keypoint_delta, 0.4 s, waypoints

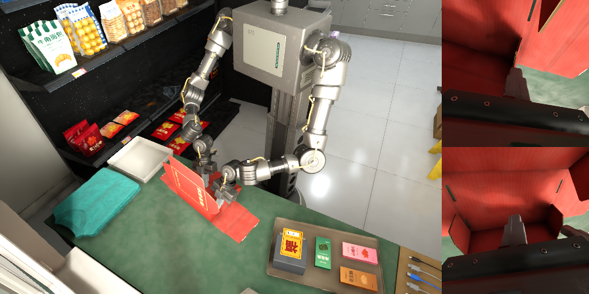R -131 993 795, -2 93 -36, 87 -16 -46, 0. L -72 991 666, -34 92 -20, 73 13 -68, 0. Base. Camera 1073, -4 69 73, 100 6 0

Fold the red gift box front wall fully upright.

R482463531461500507525515536 L499504499502499500502500500 B500500500
